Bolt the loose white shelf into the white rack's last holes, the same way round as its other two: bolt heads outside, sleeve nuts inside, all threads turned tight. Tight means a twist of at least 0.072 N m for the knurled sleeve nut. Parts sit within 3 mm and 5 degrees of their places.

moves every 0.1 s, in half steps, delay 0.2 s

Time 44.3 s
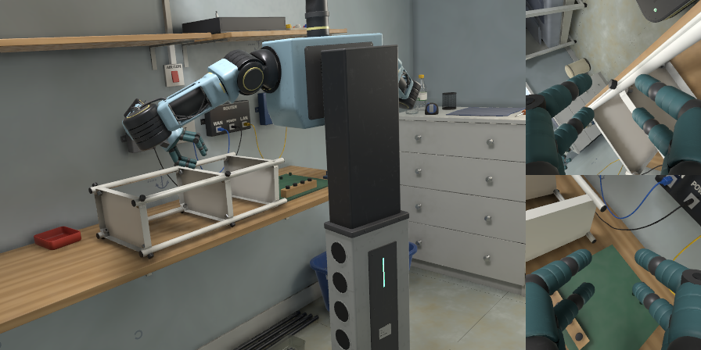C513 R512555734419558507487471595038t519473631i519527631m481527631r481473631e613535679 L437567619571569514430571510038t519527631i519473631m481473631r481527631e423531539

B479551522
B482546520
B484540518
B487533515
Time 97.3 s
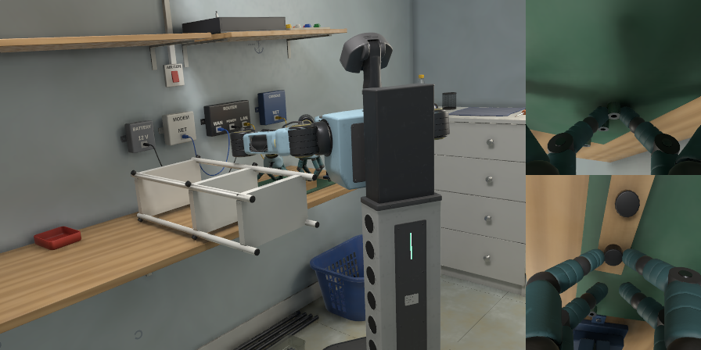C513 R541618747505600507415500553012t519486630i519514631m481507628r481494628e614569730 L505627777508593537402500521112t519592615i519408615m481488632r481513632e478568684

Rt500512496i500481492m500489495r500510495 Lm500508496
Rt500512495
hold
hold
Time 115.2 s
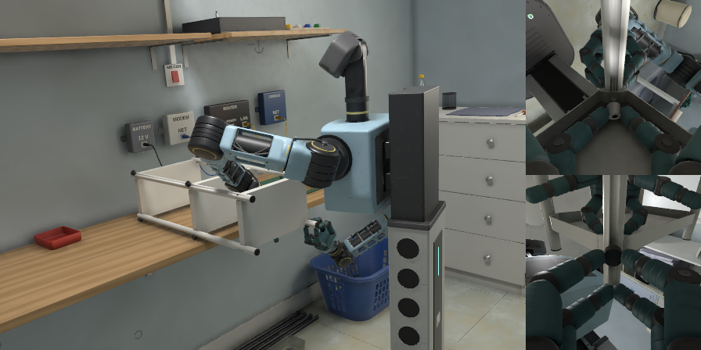C513 R530632630452430446448571453012t519486630i519514631m481506628r481494628e617623657 L516621629574564521549427549112t519592615i519408615m481489631r481514633e464542556

L507504502
L505504503
L504504502
L504504502
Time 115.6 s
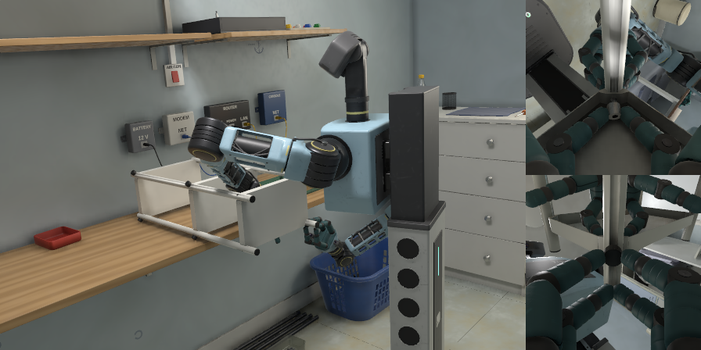C513 R530631630452431447448572454012t519486630i519514631m481506628r481494628e617622656 L517622629575563520548427549112t519592615i519408615m481489631r481514633e464543557

L504504502
R500498500495494497500 L504504502e502502509
R503494503477468478500 Le502498506
R506490508455436454500
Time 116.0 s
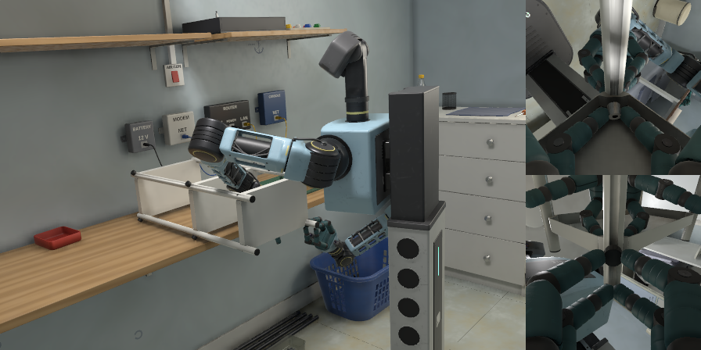C513 R530631630452431447449572453012t519486630i519514631m481506628r481494628e617622656 L517623630575563520548427549112t519592615i519408615m481489631r481514633e464543557

R506486511438412437500e494488562
R504484515430398428500
R501486517427394423500
R497488518427392423500
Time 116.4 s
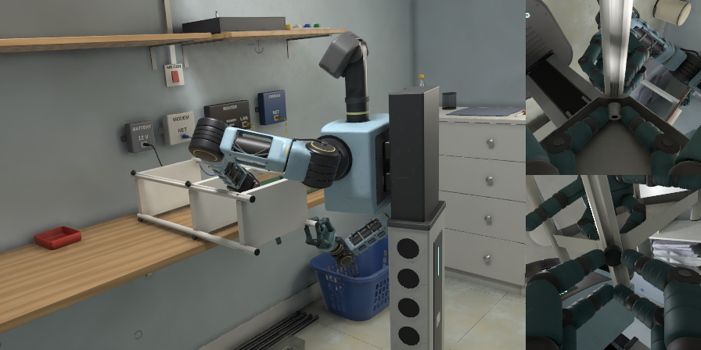C513 R531630631453429448483566427012t519486630i519514631m481506628r481494628e617621664 L517623630575563520548427549112t519592615i519408615m481489631r481514633e464543558

R493490516425392422500
R488494517424392423500
R486496514424392423500
R485500513424392423500
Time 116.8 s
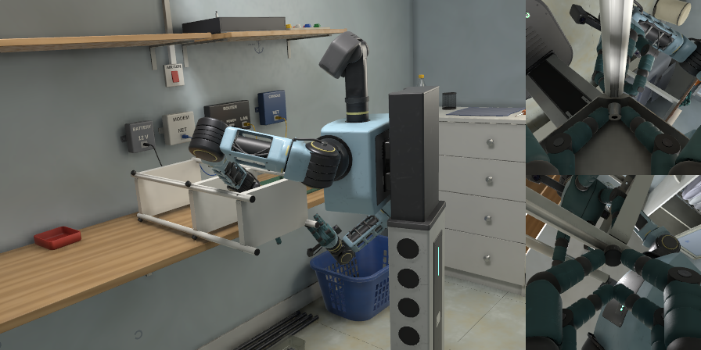C513 R530628634453427450557519420012t519486630i519514631m481506628r481494628e614619673 L517623630575563520548427549112t519592615i519408615m481489631r481514633e464543558

R483502511427392423500
R482506507427392423500
R483508504427392423500
R482510500424392423500
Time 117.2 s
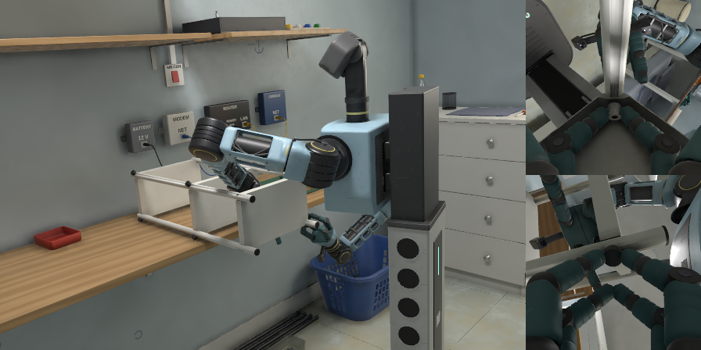C513 R528629636451427452587463467012t519486630i519514631m481506628r481494628e609618679 L517623630575563520548427549112t519592615i519408615m481489631r481514633e464543558

R483512496424392423500
R485514491424392423500
R488514489424392423500e462492526 L503502497
R491514486425392422500
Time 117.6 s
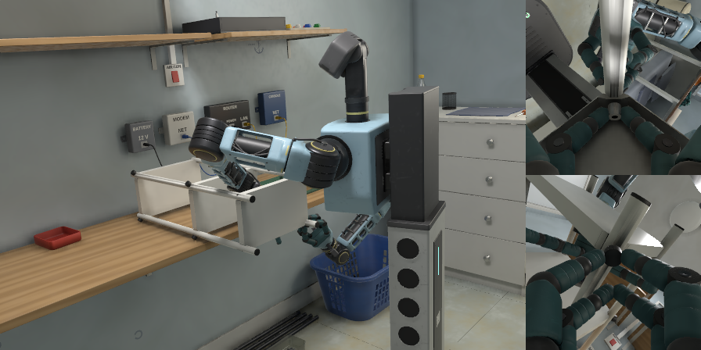C513 R525631636449428453564432536012t519486630i519514631m481506628r481494628e604617683 L517623630575563520548427549112t519592615i519408615m481489631r481514633e464543558

R494512484425392422500
R499512480425392422500 L502500499
R503510479424392423500
R506508479424392423500 Lm500499500
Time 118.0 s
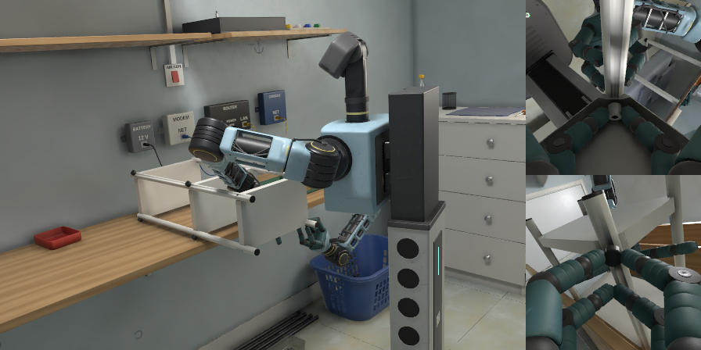C513 R524633634447430452501443582012t519486630i519514631m481506628r481494628e599616686 L517623630575563520548427549112t519592615i519408615m481489631r481514633e464543558

R509504480424392423500
R513502481424392423500
R516498482424392423500 Lm500503500
R519496485424392423500 Lm500506499
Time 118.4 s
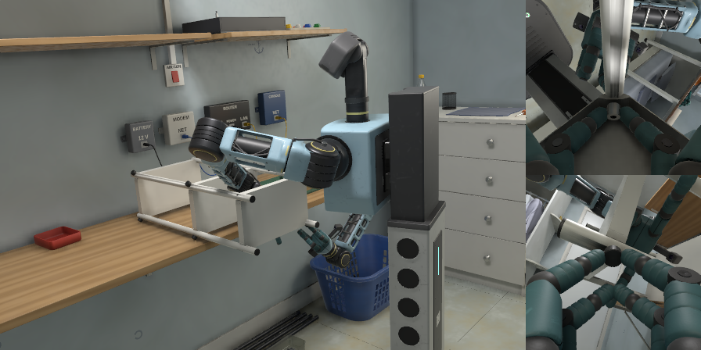C513 R524634631447432450444484581012t518486630i519514631m481506628r481494628e595615689 L517623630575563520548427549112t519592615i519408615m481486632r481512632e464543558

R518492488425392422500 L502502499m500509498
R519490492427392423500
R519488495425392424500e468480521
R517486499428396427500 Lm500503499
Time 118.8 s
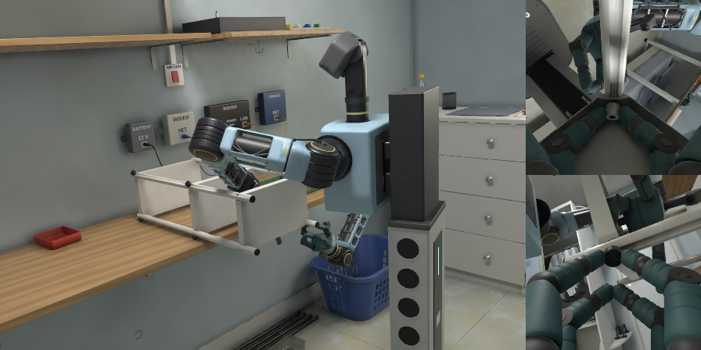C513 R527634629448432448414539533012t518486630i519514631m481506628r481494628e591612692 L518623630575563520548427549112t519592615i519408615m481487632r481512632e464543558

R513488500447422445500 Lm500504498
R507492499469454469500 Lm500505496
Lm500506496
Lm500508496
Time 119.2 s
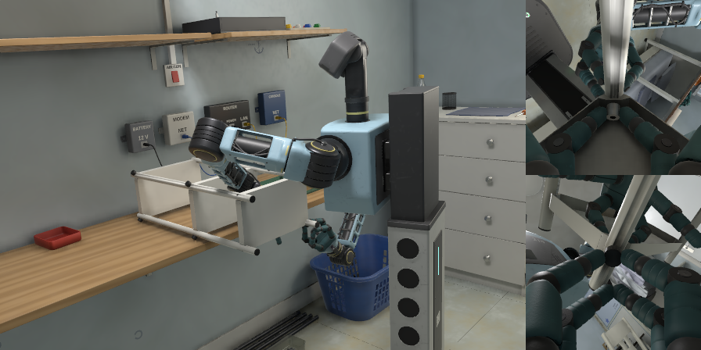C513 R530632629451431447435570470012t518486631i519514630m481506628r481494628e587610694 L518623630575563520548427549112t519592615i519408615m481487632r481512632e464543558

Lm500509496
R500498497500500500500
hold
R502500499
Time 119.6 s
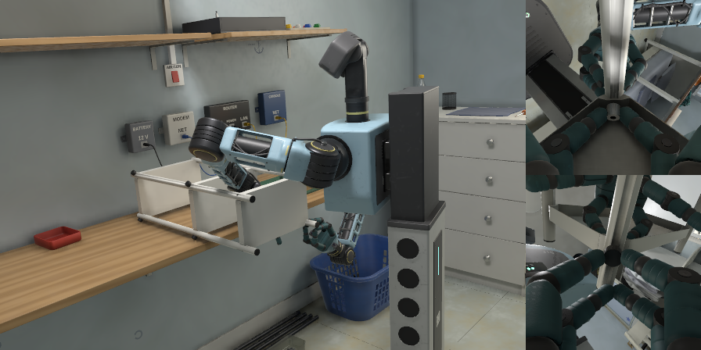C513 R530632629451431447436570467012t518486631i519514630m481506628r481494628e587610694 L518623630575563520548427549112t519592615i519408615m481488631r481512632e464543558

R503502500 L502498499
R504502502 L500498497
R504504502
hold
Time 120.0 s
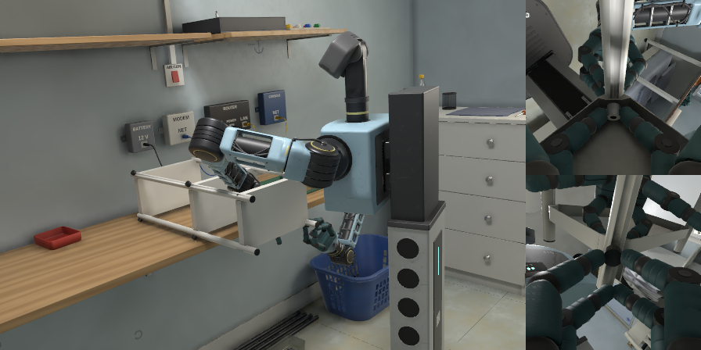C513 R530632629451431447437570467012t518486631i519514630m481506628r481494628e587610694 L518623630575563520548427549112t519592615i519408615m481488630r481513633e464543558

hold
hold
Rt500509496i500485493m500492496r500508496
Rt500503499i500495498m500497499r500503499
Rt500499500i500501500m500501500r500499500
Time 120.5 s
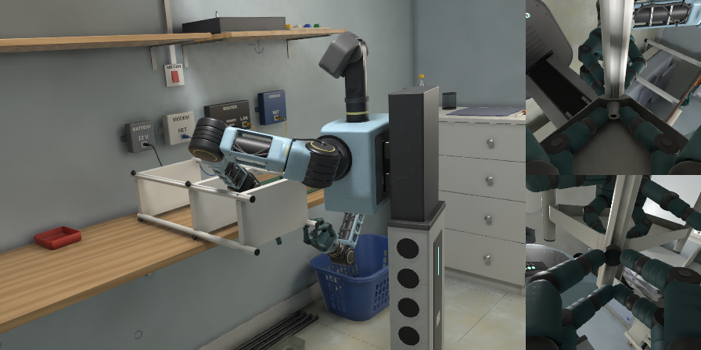C513 R530632630451431447436570467012t518485631i519514630m481506628r481494628e587610694 L518623630575563520548427549112t519592615i519408615m481488630r481513633e464543558

Rt500497500i500503500m500503500r500497500
Rt500495500i500505500m500505500r500495500
Rt500494500i500506500m500510501r500490501
Rt500497500i500504500m500510502r500490502
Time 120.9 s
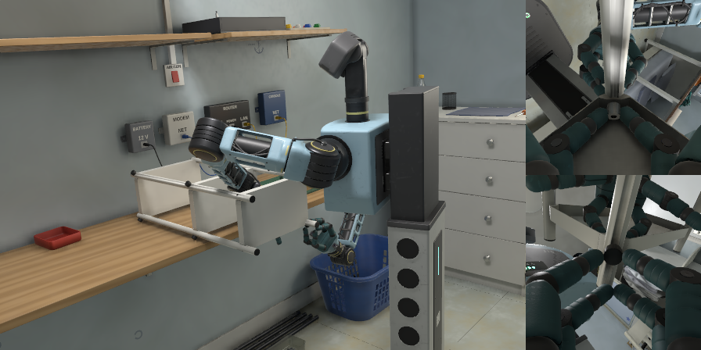C513 R530633630451431447436570467020t518481631i519518631m481510628r481490628e587610694 L517623630575563520548427549112t519592615i519408615m481488630r481513633e464543558

Rm500509502r500491502
R499500498504504505500
R495502497526530525500
R488504495552560551500m500502501r500498501
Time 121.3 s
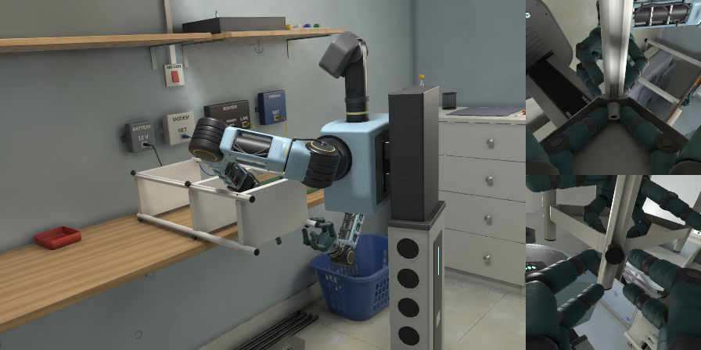C513 R530633630451431447435570469025t518479631i519521631m481519630r481481630e587610694 L517623630575563520548427549112t519592615i519408615m481488630r481513633e464543558

R483508496573586570500
R482510500579602577500 L500500500
R481508505580608579500
R481506508580612582500 L501500502
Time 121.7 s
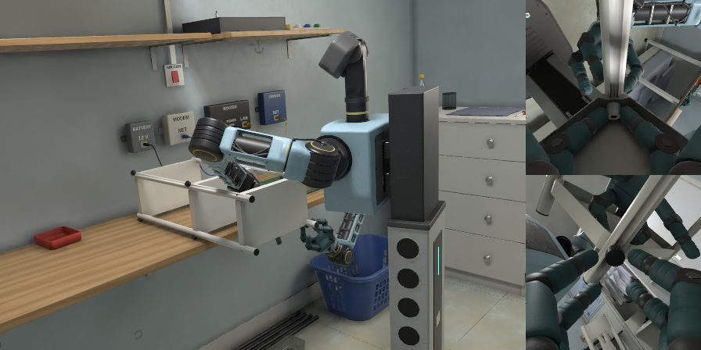C513 R528634629451434444415550515025t518479631i519521631m481521631r481479631e590611693 L517623630575563520548427549112t519592615i519408615m481488630r481513633e464543558

R482502512580614582500
R484500515580614582500
R488496517579614580500e530512483
R491492518579614580500
